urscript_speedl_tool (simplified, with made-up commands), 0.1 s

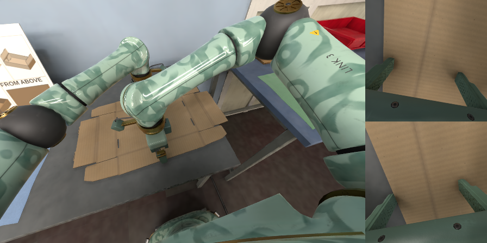R -80 385 182, -1 100 2, -34 -2 94, 110. L -140 384 373, 0 100 0, 31 0 -95, 110. Base. Head -17 54. Camera 399, 0 81 58, 100 0 0

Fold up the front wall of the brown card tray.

right: speedl(in_tool([0.001, 0.002, -0.016, 0.00, 0.00, 0.00]), a=5)
right: rq_move(0)
left: speedl(in_tool([0.000, 0.000, 0.000, 0.00, 0.00, 0.00]), a=5)
left: rq_move(0)
set_base([0.000, 0.000, 0.00])
set_head([0.00, 0.00])
